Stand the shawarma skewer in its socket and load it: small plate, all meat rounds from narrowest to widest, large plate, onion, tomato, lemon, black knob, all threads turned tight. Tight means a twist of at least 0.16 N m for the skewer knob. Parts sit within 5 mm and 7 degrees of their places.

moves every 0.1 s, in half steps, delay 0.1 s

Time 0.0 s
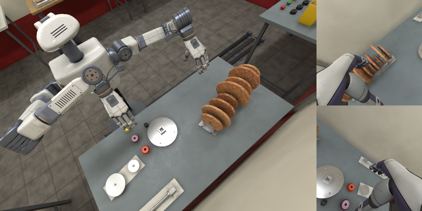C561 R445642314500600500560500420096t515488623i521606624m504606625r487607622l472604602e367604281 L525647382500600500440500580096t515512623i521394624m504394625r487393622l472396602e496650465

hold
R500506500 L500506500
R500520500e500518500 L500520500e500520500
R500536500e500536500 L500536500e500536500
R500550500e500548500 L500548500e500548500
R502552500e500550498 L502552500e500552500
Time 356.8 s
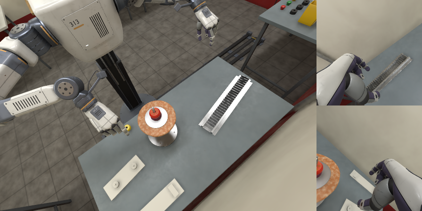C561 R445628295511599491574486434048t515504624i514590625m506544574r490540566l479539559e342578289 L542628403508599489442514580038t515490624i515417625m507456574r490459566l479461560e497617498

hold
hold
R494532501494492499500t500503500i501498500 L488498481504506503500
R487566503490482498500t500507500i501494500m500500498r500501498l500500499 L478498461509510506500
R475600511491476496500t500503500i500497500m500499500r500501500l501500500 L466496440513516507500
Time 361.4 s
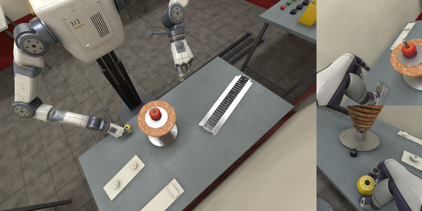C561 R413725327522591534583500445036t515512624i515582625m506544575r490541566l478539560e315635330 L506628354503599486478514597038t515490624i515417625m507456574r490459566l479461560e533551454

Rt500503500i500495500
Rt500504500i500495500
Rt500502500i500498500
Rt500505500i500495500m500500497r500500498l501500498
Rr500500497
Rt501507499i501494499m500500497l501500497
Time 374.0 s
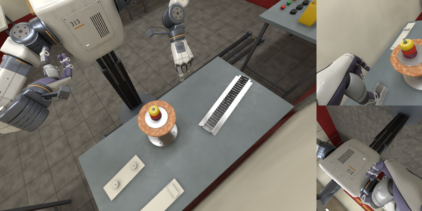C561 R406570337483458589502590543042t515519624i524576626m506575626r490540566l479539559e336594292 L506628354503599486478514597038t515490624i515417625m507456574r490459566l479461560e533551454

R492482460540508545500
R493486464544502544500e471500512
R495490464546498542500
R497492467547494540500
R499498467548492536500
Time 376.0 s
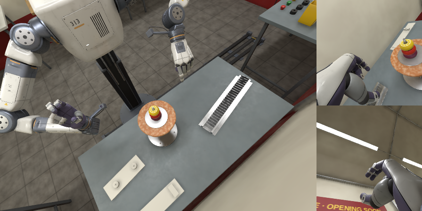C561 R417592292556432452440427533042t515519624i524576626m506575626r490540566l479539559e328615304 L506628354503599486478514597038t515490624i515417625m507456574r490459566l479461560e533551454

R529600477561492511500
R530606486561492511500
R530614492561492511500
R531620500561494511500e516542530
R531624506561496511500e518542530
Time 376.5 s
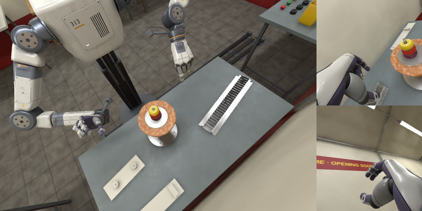C561 R425621287565470430446417485042t515519624i524576626m506575626r490540566l479539559e331629312 L506628354503599486478514597038t515490624i515417625m507456574r490459566l479461560e533551454

R529624516561496511500e518542532
R528626524559496512500e517542536
R526624534557496512500e517540538
R524624540555498511500e518538541
R525620548555498511500e520538541
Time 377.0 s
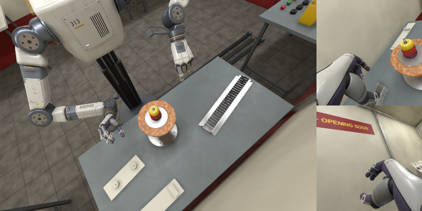C561 R433655293568514428454433442042t515519624i524576626m506575626r490540566l479539559e336640320 L506628354503599486478514597038t515490624i515417625m507456574r490459566l479461560e533551454

R524616552553498511500e522536541
R524612560551498511500e522534543
R523610566551500513500e526532544
R524608572551500513500e525532546
R523604576551500513500e527530546
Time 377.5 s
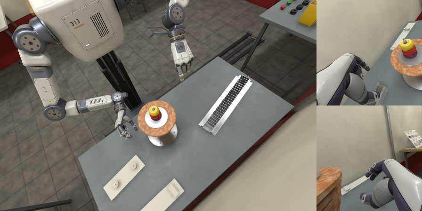C561 R439686308566551444459462417042t515519624i524576626m506575626r490540566l479539559e342649332 L506628354503599486478514597038t515490624i515417625m507456574r490459566l479461560e533551454

R524598581551500511500e527528546
R523586578545500509500e528524543
R519568565537500510500e525518536
R514548550527500508500e519512526
R509532535520500504500e513508517
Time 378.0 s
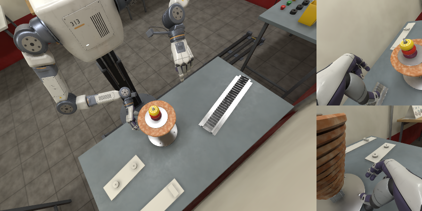C561 R445709328560573468461493408042t515519624i524576626m506575626r490540566l479539559e350656343 L506628354503599486478514597038t515490624i515417625m507456574r490459566l479461560e533551454

R506524528514500503500
R503514515508500502500
hold
hold
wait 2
R500516498
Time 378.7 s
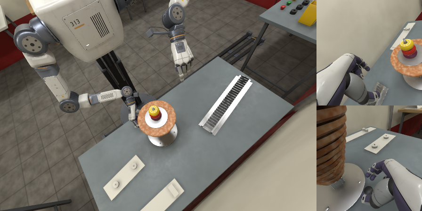C561 R446714333559576475461500408042t515519624i524576626m506575626r490540566l479539559e352658346 L506628354503599486478514597038t515490624i515417625m507456574r490459566l479461560e533551454

R500532498
R500538500
R498534502
R500532502
R500530500
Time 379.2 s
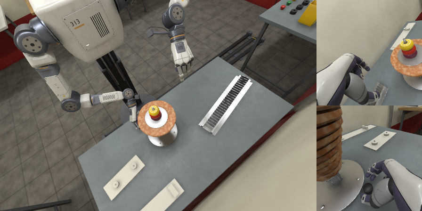C561 R446720333559576475461500408042t515519624i524576626m506575626r490540566l479539559e353658348 L506628354503599486478514597038t515490624i515417625m507456574r490459566l479461560e533551454

R500518500
hold
R500500500
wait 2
Rt500505501i500494500m500495500
hold
Rt500505500i500494500m500495500
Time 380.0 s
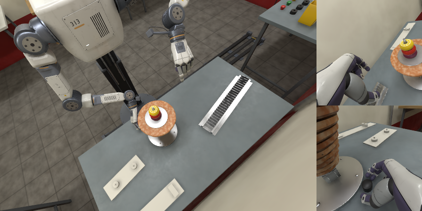C561 R446724333559576475461500408040t515520624i524574626m506574626r490540566l479539559e354659349 L506628354503599486478514597038t515490624i515417625m507456574r490459566l479461560e533551454

Rt500506500i500493500m500494500
Rt500506500i500493500m500495500
Rt500505500i500493500m500494500
Rt500504499i500497499m500498499
Rt501512497i499494498m500495498r500500498l500500499
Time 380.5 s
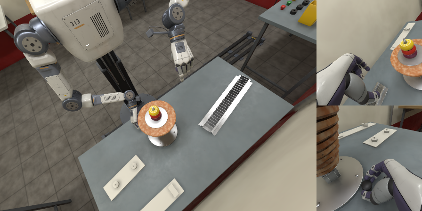C561 R446724333559576475461500408025t515526625i524565626m506566626r490540566l479539559e354659349 L506628354503599486478514597038t515490624i515417625m507456574r490459566l479461560e533551454

Rt502520494i499491497m500493497r500500497l501500497
Rt502522493i498490497m500491497
Rt502522493i498488496m499490496r500500497l501501497
Rr500500497
Rl500500498
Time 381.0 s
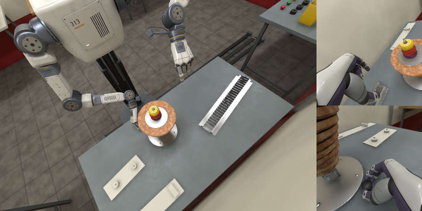C561 R446724333559576475461500408022t515528624i524565626m506566625r490540562l479539556e354659349 L506628354503599486478514597038t515490624i515417625m507456574r490459566l479461560e533551454

Rr500500497l500500498
hold
R500498500r500501497l500501498
R500488500
R498474500e494496489
R487458503t501521493r499501499l500501498e481492484
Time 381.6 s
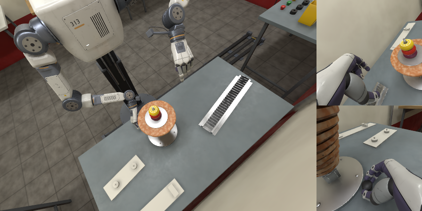C561 R446724333559576475461500408022t515528625i524564626m506565625r491541558l479541553e354659349 L506628354503599486478514597038t515490624i515417625m507456574r490459566l479461560e533551454

R474446505500496498500
R451430502504480493500
R437416491507464485500r500502499
R435410478508452479500
R441406467507448477500e380388400
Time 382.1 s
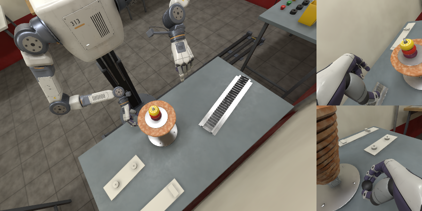C561 R438708334566574484473504404022t514528624i524564626m505565625r490542556l478542551e338652340 L507628354502599486478514597038t515490624i515417625m507456574r490459566l479461560e533551454

R455408462505446476500
R466412458505446476500
R478412457503444478500
R485412452501444478500
R498408451498444479500
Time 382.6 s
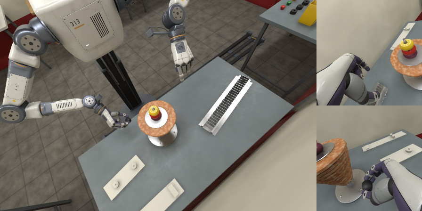C561 R427684326577560522521509403022t514528624i524564625m505565625r490543556l478542551e312621319 L506628354503599486478514597038t515490624i515417625m507456574r490459566l479461560e533551454

R508410451496446479500
R522412453491448482500
R529416459491450486500
R545408460488450489500
R561404464484448490500
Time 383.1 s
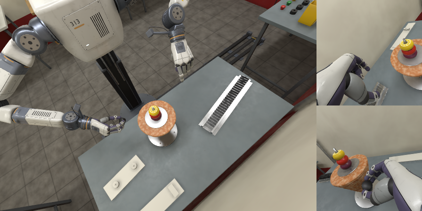C561 R429660315567550555564497423022t514528624i524564625m505565625r490543556l478542551e306607316 L506628354503599486478514597038t515490624i515417625m507456574r490459566l479461560e533551454

R582402468480452496500e580514441
R595408477479456502500e602508431
R605416487478460508500e621500429
R613426497477466514500e639490433
R619438506475472521500t503521494e654474436
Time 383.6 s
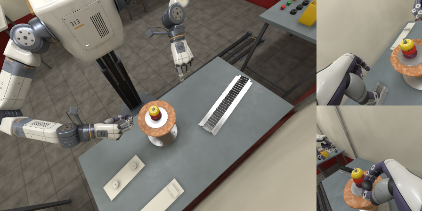C561 R449637308542559569589487457022t514528624i524564625m505565625r490543556l478542551e327611302 L506628354503599487478514597038t515490624i515417625m507456574r490459566l479461560e533551454

R620454513476476526500
R591480513483484523500
R559498510489490516500
R524508503
R506504501498500502500
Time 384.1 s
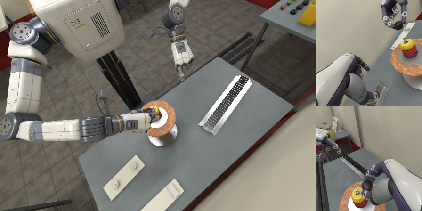C561 R474629310516576563597500477022t515528625i524564625m505565625r490543556l478542551e361605291 L507628354502599486478514597038t515490624i515417625m507456574r490459566l479461560e533551454

hold
R498500500
hold
R502500502
R499500506
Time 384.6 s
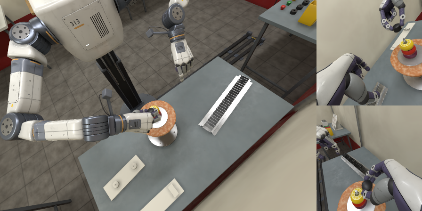C561 R474629310515577563597500477022t515528625i524564625m505565625r490543556l478542551e362605291 L506628354503599486478514597038t515490624i515417625m507456574r490459566l479461560e533551454

R498502510
R498504512
R500502512
R500502512
R500502512
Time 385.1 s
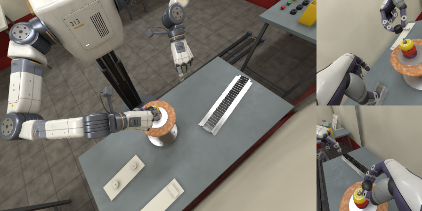C561 R474630312515577563597500477022t515528625i524564625m505565625r490543556l478542551e362606291 L506628354503599486478514597038t515490624i515417625m507456574r490459566l479461560e533551454

R500504512
R500504510
R500504510
R500502512
R500504512
